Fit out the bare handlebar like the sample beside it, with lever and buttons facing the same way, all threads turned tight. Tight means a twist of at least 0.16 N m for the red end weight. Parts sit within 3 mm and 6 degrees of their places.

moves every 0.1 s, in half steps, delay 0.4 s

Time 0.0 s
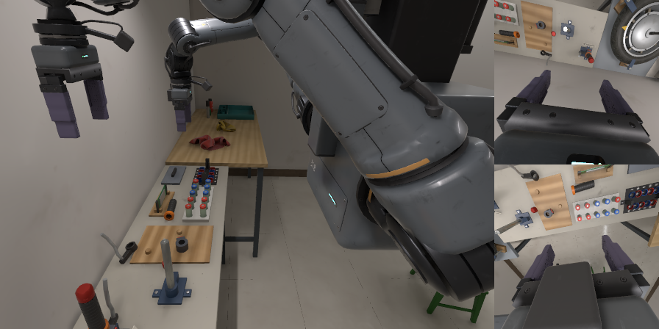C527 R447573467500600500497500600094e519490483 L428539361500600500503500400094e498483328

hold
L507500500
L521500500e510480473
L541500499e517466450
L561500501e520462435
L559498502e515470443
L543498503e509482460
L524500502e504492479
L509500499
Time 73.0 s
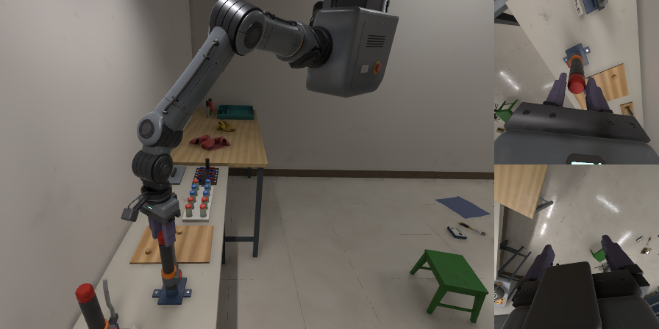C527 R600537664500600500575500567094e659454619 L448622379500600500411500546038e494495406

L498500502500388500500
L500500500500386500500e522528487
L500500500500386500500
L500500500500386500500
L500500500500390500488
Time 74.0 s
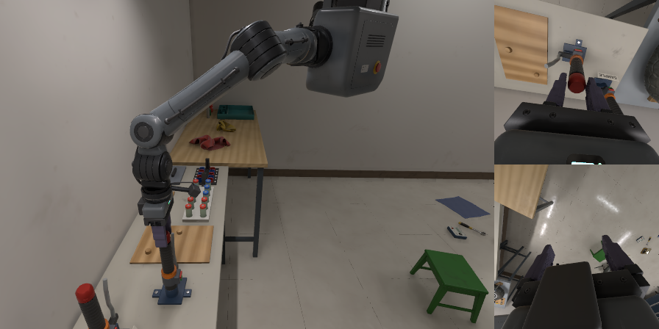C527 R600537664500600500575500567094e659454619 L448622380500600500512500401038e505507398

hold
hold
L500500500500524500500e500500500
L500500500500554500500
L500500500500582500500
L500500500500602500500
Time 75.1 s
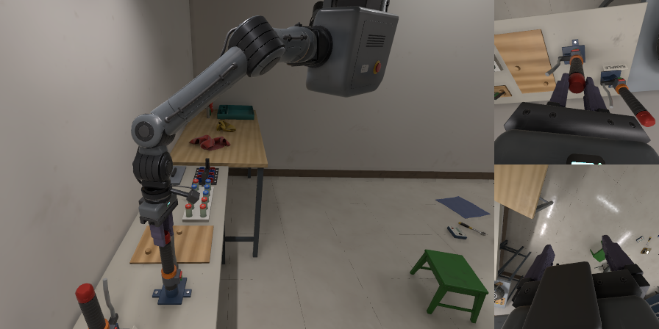C527 R600537664500600500575500567094e659454619 L448622380499600500465500406031e504505399

L500500500500614500500
L500500500500614500500
L500500500500614500500
L500500500500614500500
L500500500500614500500
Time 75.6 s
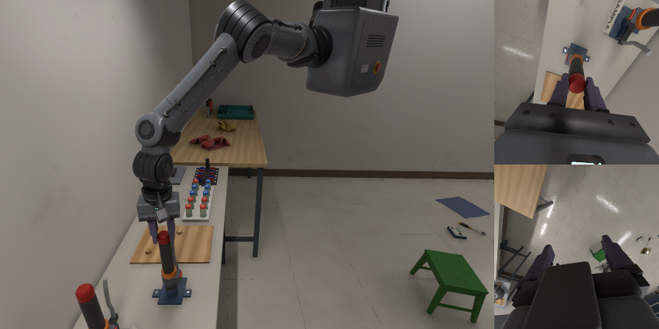C527 R600537664500600500575500567094e659454619 L448622380499600501401499490031e498498403

L500500500500614502500
L500500500500614502500e486494511
L500500500500614500500
L500500500500614500500
L500500500500614500500
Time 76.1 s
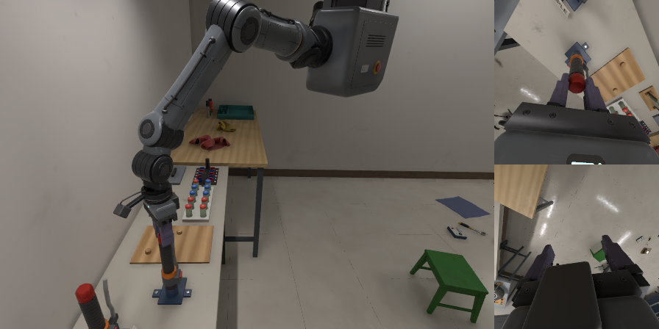C527 R600537664500600500575500567094e659454619 L448622380500600501446499584031e492494408

L500500500500614500500
L500500500502612500500
L500500500500608500510e490500509
L500500500500590500508
L500500500502564500500
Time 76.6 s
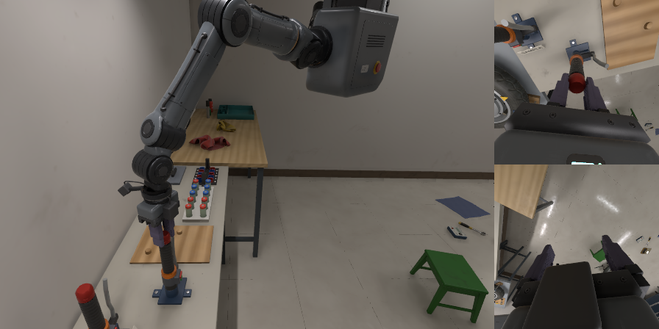C527 R600537664500600500575500567094e659454619 L448622380500600500551500586031e487492412

L500500500500534500500
L500500498500510500500
hold
L500500500500500500500
hold
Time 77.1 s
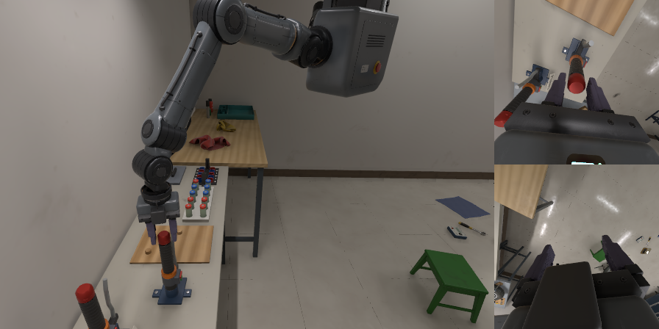C527 R600537664500600500575500567094e659454619 L448623380501600501597499524041e484492415

hold
L500498500500476500500
L500498500500448500500
L500500500498422500500
L500500500498402500500
L500500500500394500500
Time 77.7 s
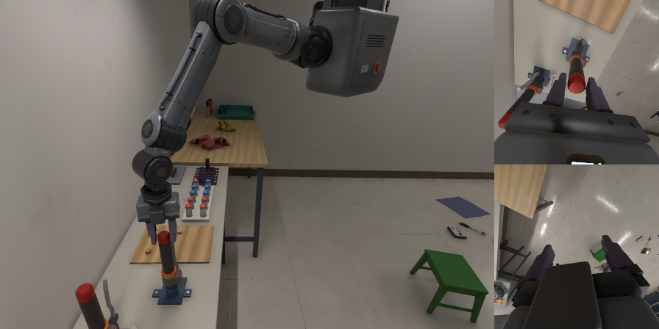C527 R600537664500600500575500567094e659454619 L448623380501600500598499522039e483492415

L500500500500392500500e517504484
L500500500498390500500
L500500500498390500500
L500500500500392500500
L500500500500392500500e521508483
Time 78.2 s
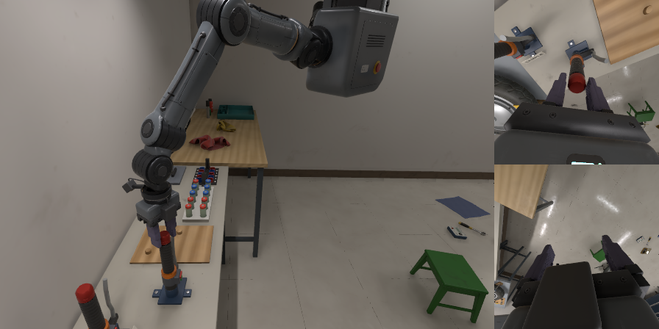C527 R600537664500600500575500567094e659454619 L448622379500600500547500588039e486492413

L500500500500392500500
L500500500500392500500
L500500500498392500500
L500500500498392500500
L500500500500392500500e521518483
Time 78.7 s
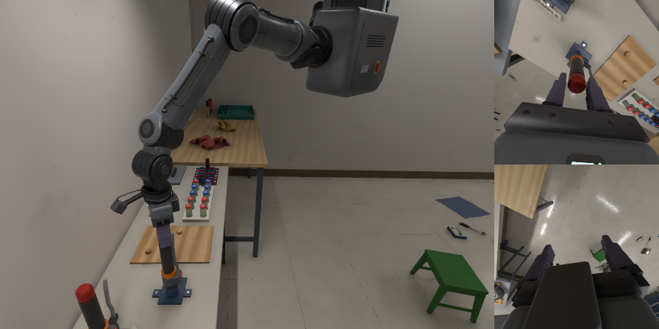C527 R600537664500600500575500567094e659454619 L448622380500600500447500585039e491494408

L500500500500390500500
L500500500500390500500
L500500500500392500500
L500500500500392500500
L500500498500392500500e520524487
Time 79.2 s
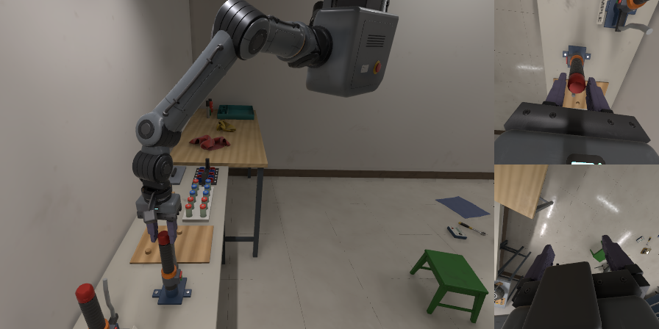C527 R600537664500600500575500567094e659454619 L448622380500600500400500496039e496497404

L500500500500392500500
L500500500500392500500
L500500500500392500500e520532487
L500500500500394500488
L500500500500414500500
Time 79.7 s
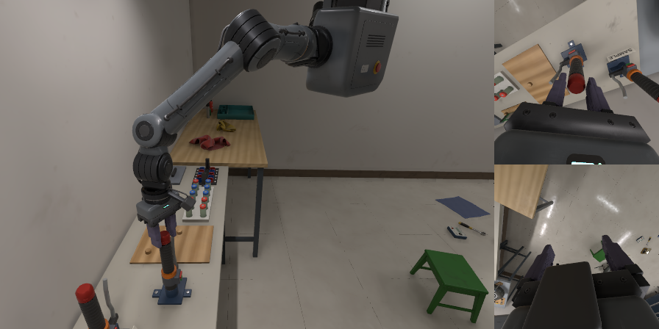C527 R600537664500600500575500567094e659454619 L448622379500600500454500411039e502503400

L500500500500440500500
L500500500500468500500
hold
hold
hold
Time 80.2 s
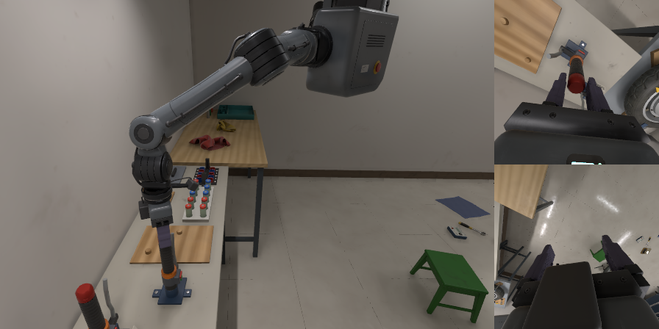C527 R600537664500600500575500567094e659454619 L448622380500600500539500408039e507510398

hold
L500500500
hold
L500500500500500500495
hold
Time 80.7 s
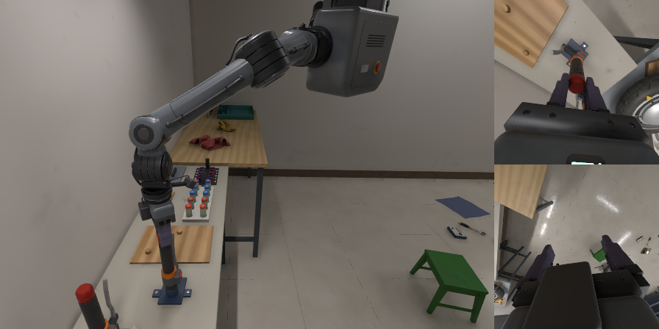C527 R600537664500600500575500567094e659454619 L448622380500600500551500414032e508511397

hold
L500500500500524500500
L500500500500552500500
L500500500500578498500
L500500500500600498500
L500500500500610500500
L500500500500610500500e482476510
L500500500500612500500
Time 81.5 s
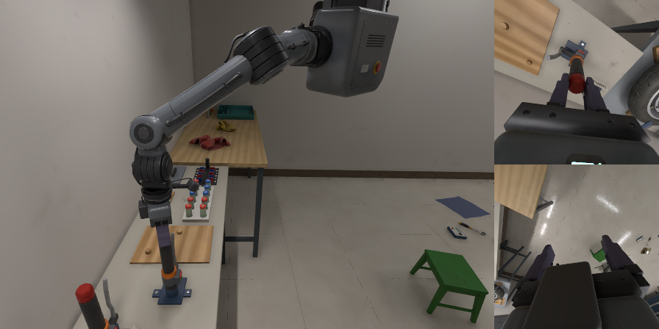C527 R600537664500600500575500567094e659454619 L448622380500600500526500404031e507510398

L498500500500612500500
L498500500500612498500
L498500500500612498500
L500500500502610500500e484486512
L500500500502610500500
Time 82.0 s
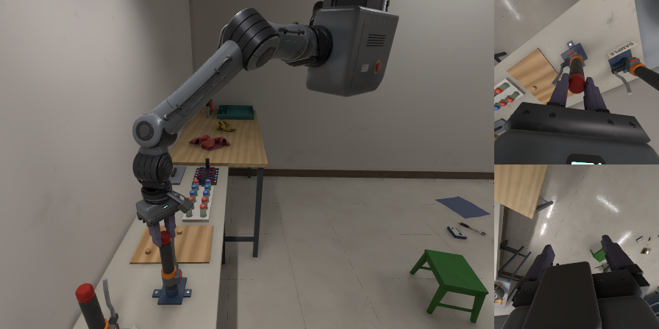C527 R600537664500600500575500567094e659454619 L448622380500600500429500430031e501502400

L500500500500612498500
L500500500500612498500
L500500500500612498500
L500500500500610498500
L500500500500610498500
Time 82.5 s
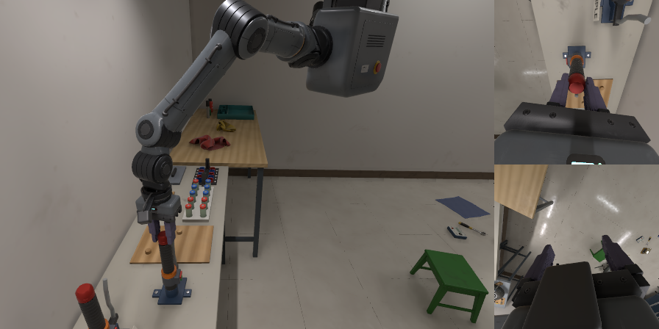C527 R600537664500600500575500567094e659454619 L448623380500600500404500529031e495497404

L500500500500612500500e488494511
L500500500500612500500
L500500500500612498500
L500500500500610498500
L500500500502610500500
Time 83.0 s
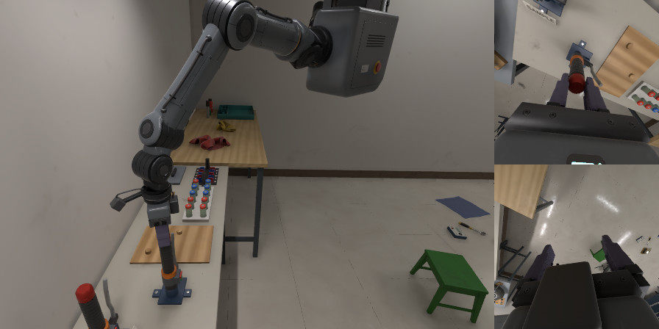C527 R600537664500600500575500567094e659454619 L448623380500600500480501598031e489493409

L500500500502612500500
L500500500500608500510e490500509
L500500500500588498507
L500500500500562498500
L500500500502532500500
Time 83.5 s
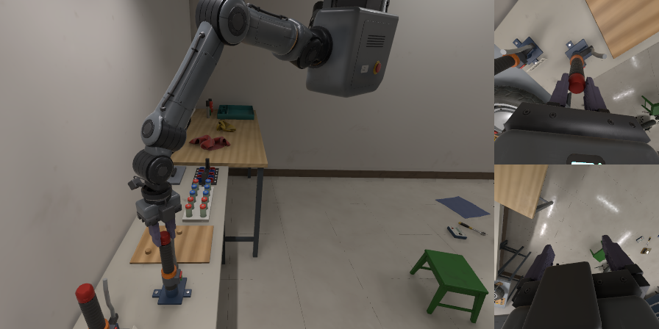C527 R600537664500600500575500567094e659454619 L448623380500600499577500564031e485492413

L500500500502510500500
hold
hold
hold
hold
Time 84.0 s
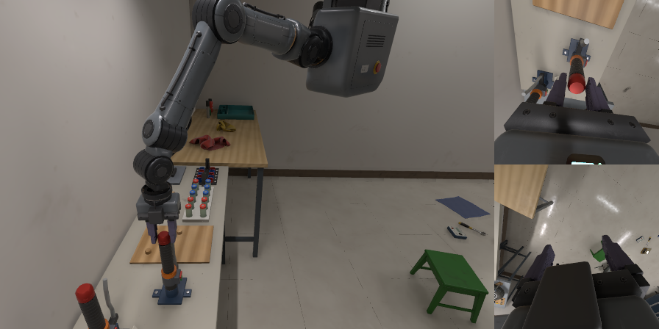C527 R600537664500600500575500567094e659454619 L448623380500600500600500508038e483492415

L500500500500476500500
L502500500500450500500
L502498500500424500500
L500498500500404500500
L500500500500396500500
L500500500498394500500e518504481
L500500500498394500500
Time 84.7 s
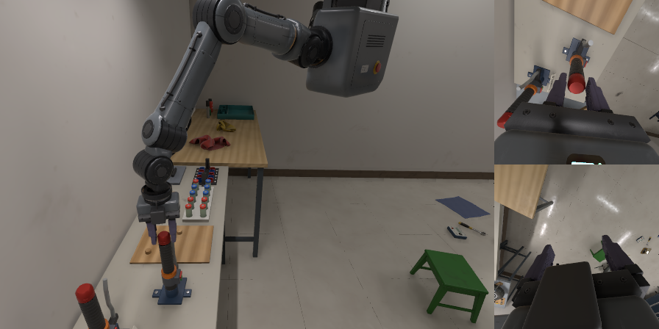C527 R600537664500600500575500567094e659454619 L448623380500600500596500527038e484492415

L500502500500394500500
L500500498500394500500
L500500500500394500500
L500500500498394500500
L500500500498392500500
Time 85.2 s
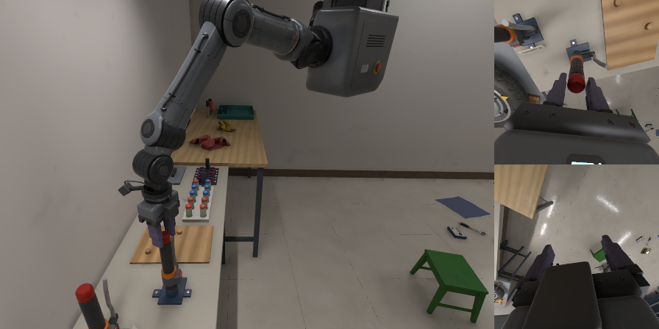C527 R600537664500600500575500567094e659454619 L448623380500600500531500595038e488492411

L500500500500392500500e523510483
L500500500500394500500
L500500500500394500500
L498500500500394500500
L500500500500394500500
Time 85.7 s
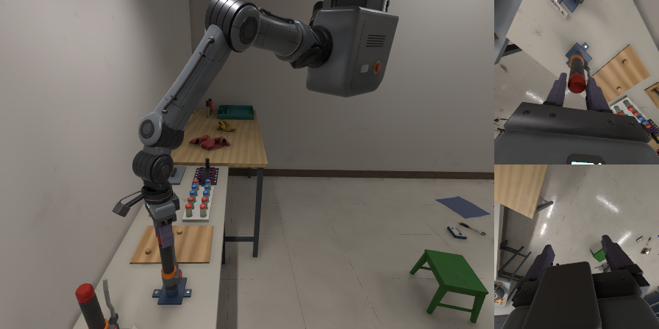C527 R600537664500600500575500567094e659454619 L448623380500600499434500575038e491494408

L500500500500394500500e525522482
L500500500498394500500
L500500500500394500500
L500500500500394500500
L500500500500394500500
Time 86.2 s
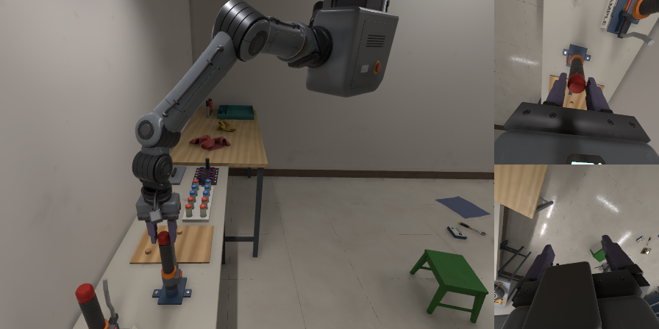C527 R600537664500600500575500567094e659454619 L448623380500600500400500493038e497498403

L500500500500394500500
L500500498500398500488
L500500500500418500500
L500500502500440500500
L500500500500468500500
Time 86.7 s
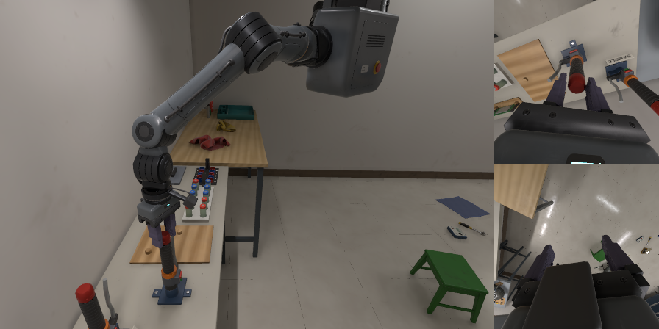C527 R600537664500600500575500567094e659454619 L448623380500600500464500407038e503504399

hold
hold
hold
hold
L500500500500524500500
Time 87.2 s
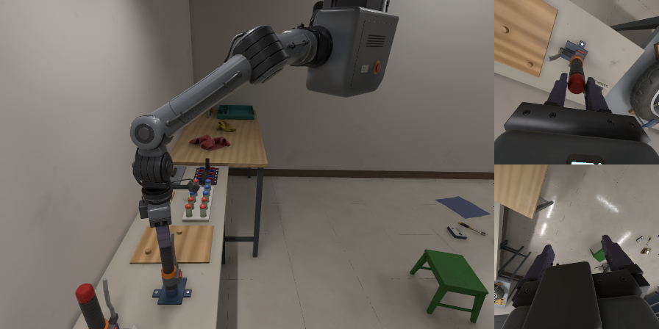C527 R600537664500600500575500567094e659454619 L448623380500600500531500405032e506509398

L500500500500552500500
L500500500500580498500e483482508
L500500500500604500500
L498500500500612500500
L498500500500614500500
L498500500502614500500
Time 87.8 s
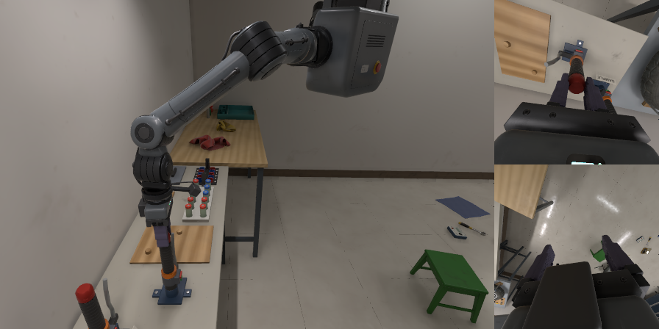C527 R600537664500600500575500567094e659454619 L448623380500600500512500401031e505508398

L498500500500614500500e480482513
L498500500500612500500
L498500500500614500500
L498500500500614500500
L498500500500614500500
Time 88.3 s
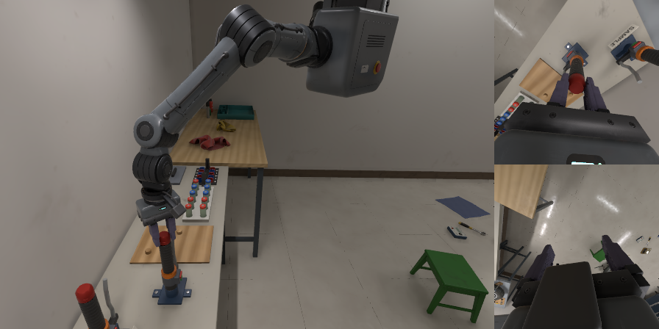C527 R600537664500600500575500567094e659454619 L448623380500600500414500450031e499500402

L498500500500614500500
L500500500500614498500e483492514
L500500502502614498500
L500500502502612500500
L500500502500612500500
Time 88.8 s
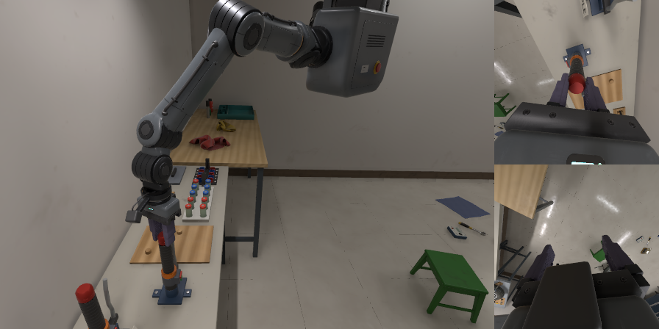C527 R600537664500600500575500567094e659454619 L448623380500600500416500554031e493496406

L500500502500614500500
L500500502502614500500
L500500502502614500500
L500500500502614500500e490500509
L500500500502610498510
